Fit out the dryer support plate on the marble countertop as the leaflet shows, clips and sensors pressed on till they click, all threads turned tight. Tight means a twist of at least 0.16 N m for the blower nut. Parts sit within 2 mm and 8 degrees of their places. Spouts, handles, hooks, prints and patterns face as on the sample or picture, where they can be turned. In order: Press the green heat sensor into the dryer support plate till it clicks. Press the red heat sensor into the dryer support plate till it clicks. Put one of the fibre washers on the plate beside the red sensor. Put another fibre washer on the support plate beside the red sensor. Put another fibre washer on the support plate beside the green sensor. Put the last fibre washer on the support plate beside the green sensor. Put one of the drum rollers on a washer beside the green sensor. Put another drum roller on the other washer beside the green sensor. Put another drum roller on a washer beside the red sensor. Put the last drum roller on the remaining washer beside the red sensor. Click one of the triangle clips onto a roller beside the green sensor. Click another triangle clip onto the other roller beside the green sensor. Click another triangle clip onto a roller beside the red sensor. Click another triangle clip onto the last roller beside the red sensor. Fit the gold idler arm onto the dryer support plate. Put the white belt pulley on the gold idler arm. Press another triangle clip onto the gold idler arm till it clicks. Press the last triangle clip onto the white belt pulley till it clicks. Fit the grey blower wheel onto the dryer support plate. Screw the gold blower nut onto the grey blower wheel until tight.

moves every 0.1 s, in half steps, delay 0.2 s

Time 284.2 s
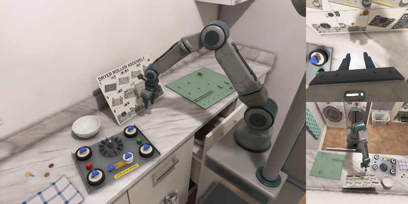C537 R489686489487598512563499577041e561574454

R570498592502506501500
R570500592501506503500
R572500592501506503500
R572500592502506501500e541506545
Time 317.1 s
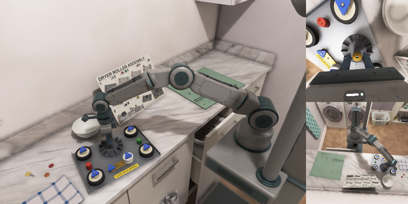C537 R442693428500600500471500596037e527608435

R502500501499382497500
R500500500500382500500
R501500498500382500500
R500500500500382500500
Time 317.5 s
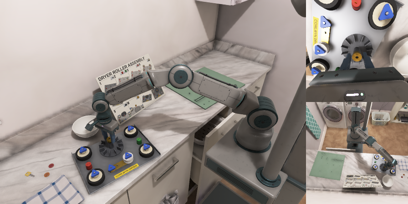C537 R442693428501600500410501543037e526610439

R500500500499382497500
R500500500499382497500
R500500500500384500500e498514523
R500500500500384500500
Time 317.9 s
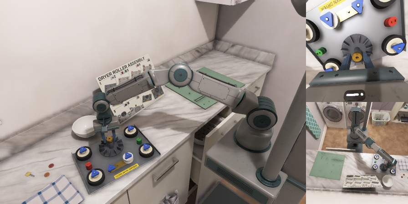C537 R442693428501600500407500462037e527612443

R502500501501382498500
R500500500501390498500
R500500500500428500500
R500500500498470499500
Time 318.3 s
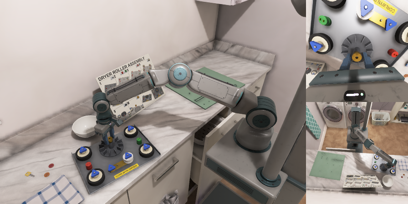C537 R442693428500600500464501407037e526615447

hold
hold
R500498500500502500463
hold
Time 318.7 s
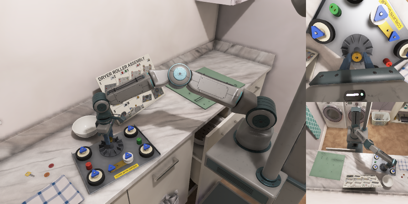C537 R442693428501600500486500401037e526616448

hold
R501500498
R501500498500506500500
R501500498499544502500
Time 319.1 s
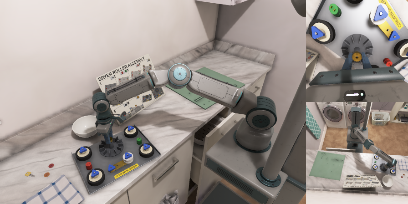C537 R442693428501600500485500401027e526616448

R501500498501588503500
R500500500502612501500
R500500500502618501500
R500500500501618503500
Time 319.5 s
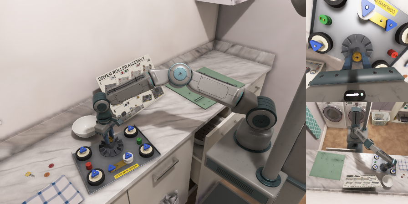C537 R442693428500600500448500415027e526614447

R500500500502618501500
R500500500502618501500e500492485
R500500500501618503500
R500500500501618503500
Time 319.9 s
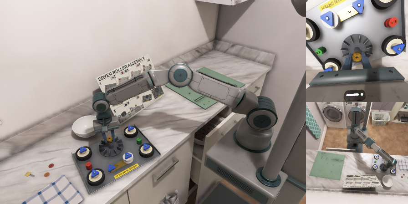C537 R442693428500600500402500481027e526612443

R500500500501618503500
R502500501501618503500
R502500501501618503500
R502500501501618503500
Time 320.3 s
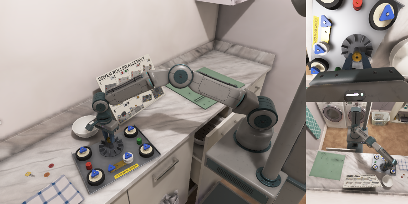C537 R442693428501600500414501550027e526610439

R502500501501618503500
R502500501502618501500
R502500501502618501500
R502500501502618501500
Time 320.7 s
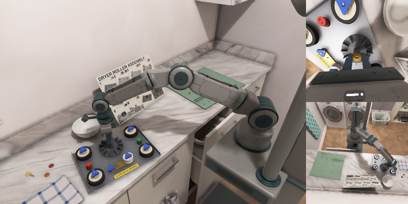C537 R442693428500600499489501599027e527608435

R502500501502612501500
R502498501502588501500
R502498501502560501500
R502498501502542501500
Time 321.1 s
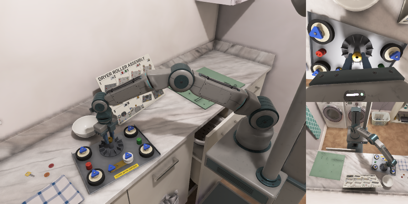C537 R442693428500600499563501577027e526607431

R502498501502538501500
R502498501502538501500
R502498501503544499500
R502498501502570501500
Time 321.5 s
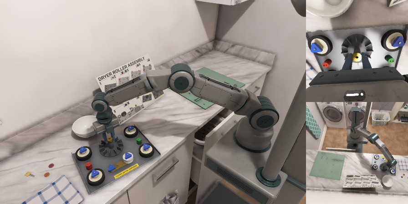C537 R442693428500600499582501557027e527607428

R502498501502598501500e500498485
R502498501502614501500
R502498501502618501500
R502498501502618501500
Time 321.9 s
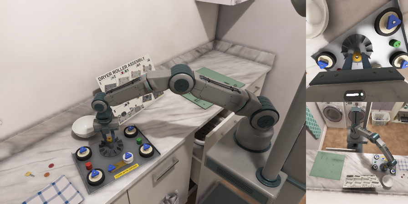C537 R442693428500600499600500502027e527607426

R502498501502618501500
R501498503502618501500
R501498503502610501510
R501498503502572501500
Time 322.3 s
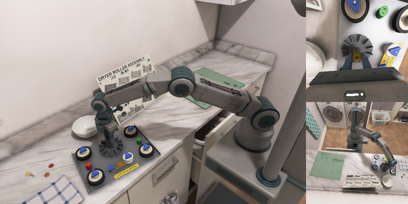C537 R442693428500600499576500436027e526607422

R502498501
hold
R500500500500492500500
R500500500500454500500
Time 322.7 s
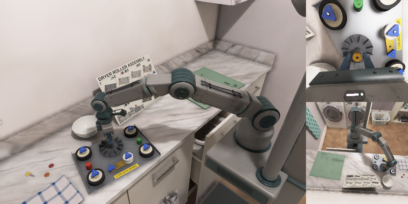C537 R442693428500600500534500406037e526607418

R500500500501412498500
R502500501501390498500
R500500500498384499500
R500500500498384499500
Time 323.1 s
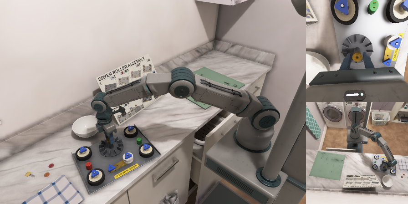C537 R442693428500600500568500427037e526607420

R500500500498384499500
R500500500501384498500
R500500500501384498500
R500500500501384498500
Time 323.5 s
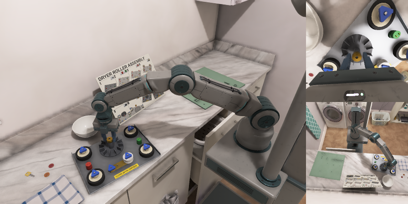C537 R442693428500600500600500499037e526607425

R502500501498384499500
R502500501498384499500
R500500500498384499500
R501500498501384498500
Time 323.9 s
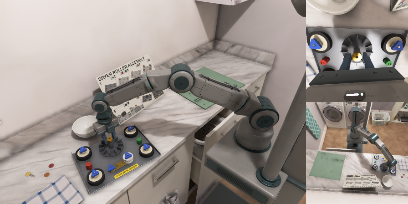C537 R442693428500600500569500572037e526607429

R500500500501384498500
R500498500501384498500
R500500500498384499500e500508529
R500500500498384499500
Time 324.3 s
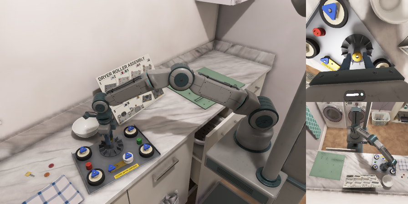C537 R442693428500600500495500600037e527608433

R502500501500384500500
R500500500501384498500
R501500498501384498500
R500500500501384498500
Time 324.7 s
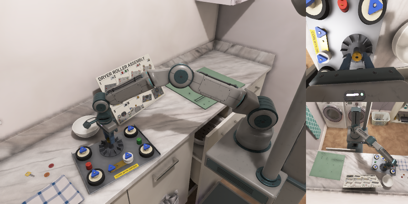C537 R442693428500600500424500565037e527609438

R500500500498384499500
R501500498498384499500
R500500500500384500500
R500500500500384500500
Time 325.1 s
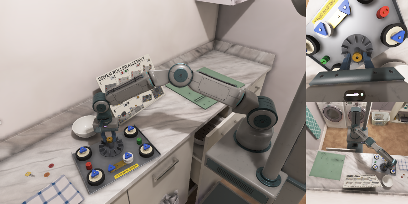C537 R442693428500600500401500489037e526611442

R500500500501392498500
R500500500501430498500
R500500500500470500500
hold
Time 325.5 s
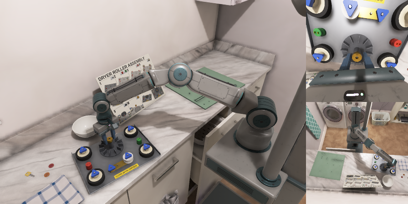C537 R442693428500600500437500423037e526613445

hold
R500498500500502500463
hold
hold
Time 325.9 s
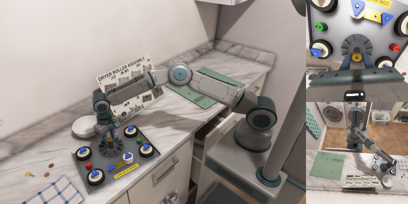C537 R442693428500600500441500419037e526614446

hold
R500500500500508500500
R500500500500542500500e500502500
R500500500500582500500
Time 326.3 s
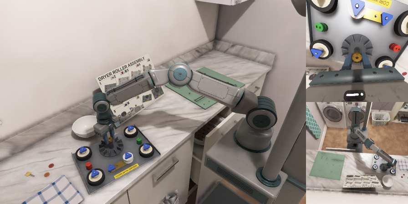C537 R442693428500600500441500420029e526614446

R500500500499604502500
R500500500501610503500
R500500500501610503500
R500500500499610502500
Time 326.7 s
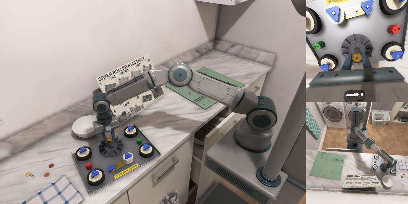C537 R442693428500600500407500464029e526613444

R502500501499610502500
R502500501501610503500
R502500501501610503500
R502500501502610501500
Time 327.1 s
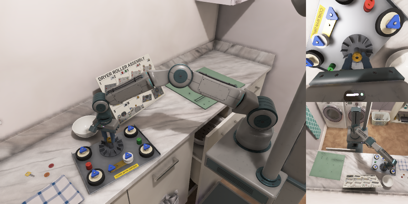C537 R442693428501600499408501539029e526611441

R502500501502610501500
R502500501502610501500
R502500501502610501500
R502500501502610501500
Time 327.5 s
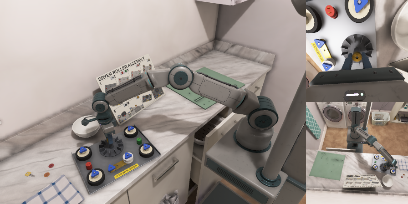C537 R442693428500600499461501592029e526609437

R502500501502610501500
R502500501502610501500
R502498501502610501500e501496483
R502498501502606501500
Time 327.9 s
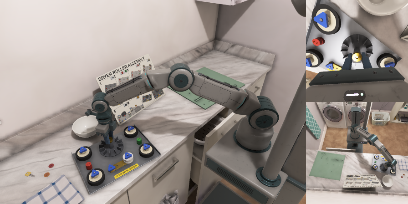C537 R442693428500600499537501593029e526608432

R502498501502590501500
R502498501502570501500
R502498501502560501500
R502498501502558501500
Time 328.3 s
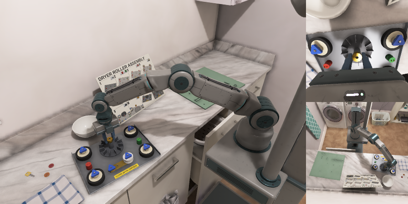C537 R442693428500600499587500549029e526607429

R502498501502558501500
R502498501500558500500
R502498501500558500500
R502498501500556500500
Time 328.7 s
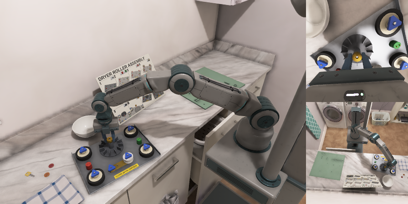C537 R442693428500600500600500510029e526607426

R502498501500558500500
R502498501502556501500
R502498501500482500500
hold
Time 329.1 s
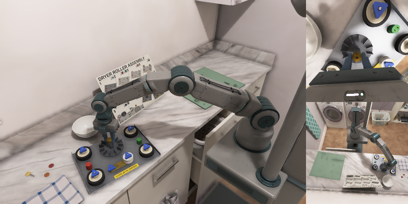C537 R442693428500600500595500470029e526607424

hold
hold
hold
R501500498500512500500
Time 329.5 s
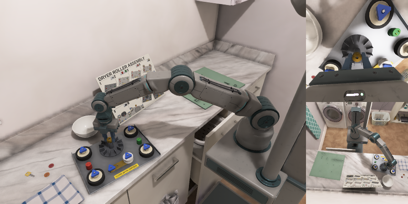C537 R442693428500600500598500483028e526607424

R501500498500524500500
R501498498500522500500
hold
hold
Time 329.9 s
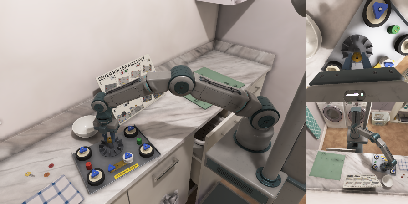C537 R442693428500600500597500474028e526607424

R500498500500504500516
hold
hold
hold
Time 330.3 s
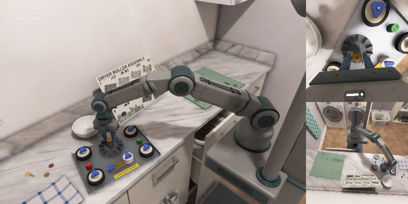C537 R442693428500600500596500473037e526607424

R502498501
R502480501
R502454501500500500509
R511424501
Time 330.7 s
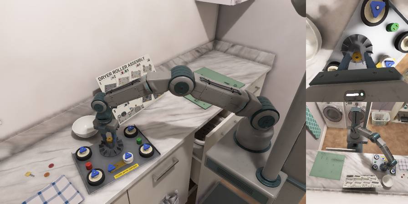C537 R442693428500600500596500471044e526607424

R527406499500500500524
R542396499
R551402499500500500508
R545422499
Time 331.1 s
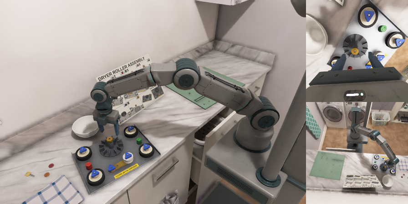C537 R446677428500600500596500471070e530600423

R534444498
R520466500
R511482501
R504492500
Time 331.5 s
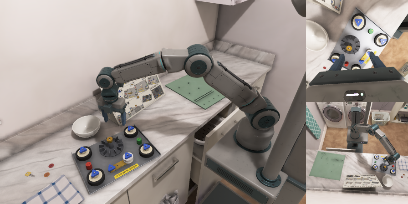C537 R454662427500600500596500472078e540586423

R502498501500500500503
hold
hold
R500500500
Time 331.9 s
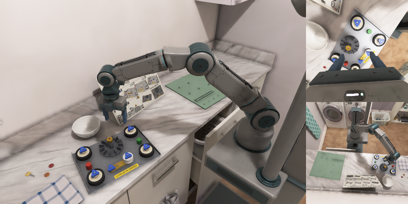C537 R455661427500600500596500472081e541584423

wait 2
R508510488500512500496
R515524476500524500493
R520534465500532500500
R522536462500534500496
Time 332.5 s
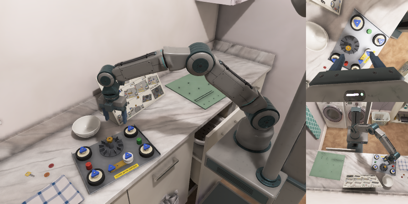C537 R455661427500600500595500469077e542584422

R523538460500536500500
R524538458499538502497
R524540458499538502500
R524540463500538500496
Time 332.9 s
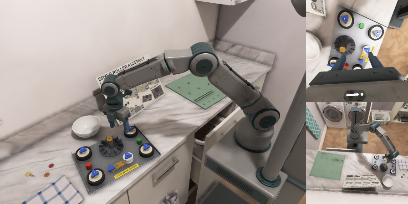C537 R459669419500600500585500447070e543583417

R521542463500536500500
R519544469500536500500
R517550473500528500500
R514556478500520500500
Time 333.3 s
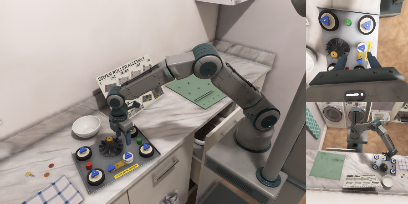C537 R464677411500600500568500427063e545582411

R509556484
R504546491
R502532496500500500500
R501518498
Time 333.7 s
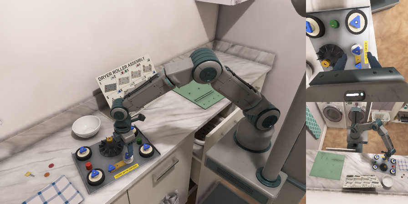C537 R467688406500600500556500417063e543584407

R500508500
hold
hold
hold
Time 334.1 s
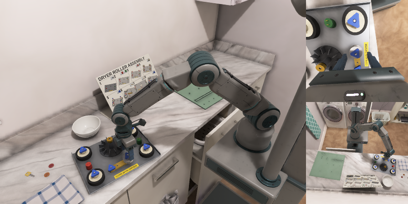C537 R467693406500600500556500417063e542586407

hold
R499516502500500500497
R499532502500500500493
R499544502
R499538502
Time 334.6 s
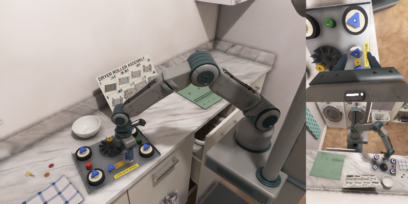C537 R467694406500600500556500417060e541587407

R502528501
R500516500
R500508500
hold
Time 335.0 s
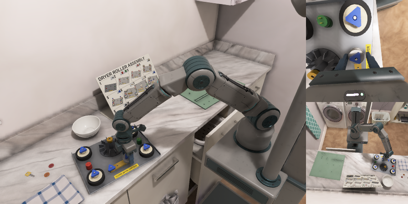C537 R467702406500600500556500417056e538590406

hold
R502500501500500500489
hold
R500500500
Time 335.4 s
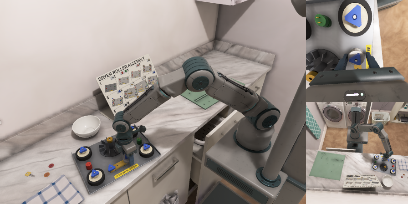C537 R466703406500600500556500417056e538591406

hold
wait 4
R500500500500500500511
hold
hold
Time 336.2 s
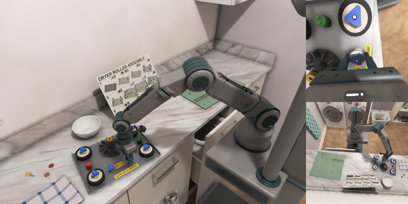C537 R467703406500600500556500417047e538591406

hold
R502498501500500500504
R500496500
R500486500
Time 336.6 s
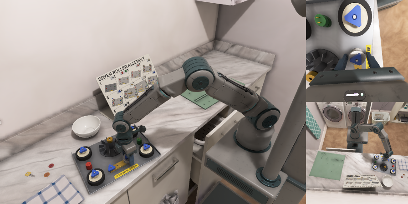C537 R466703406500600500556500417062e538591406

R500472500
R500448500500500500503
R500422500
R494408493500500500506
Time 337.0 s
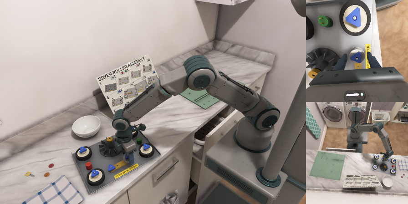C537 R467699406500600500556500417065e539590406

R483404484
R474408475500500500506
R469412471
R473426472
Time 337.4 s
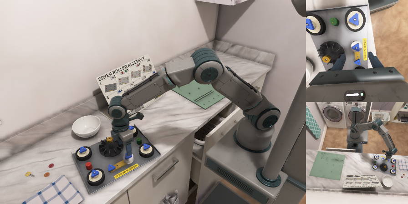C537 R464680404500600500556500417077e544584407

R480448477
R486468487500500500503
R493482492
R497490497
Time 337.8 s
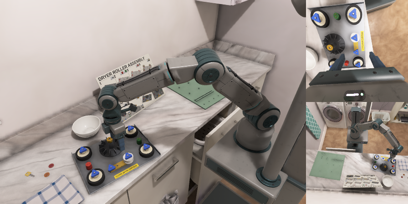C537 R459667399500600500556500417080e544583405

hold
hold
hold
hold
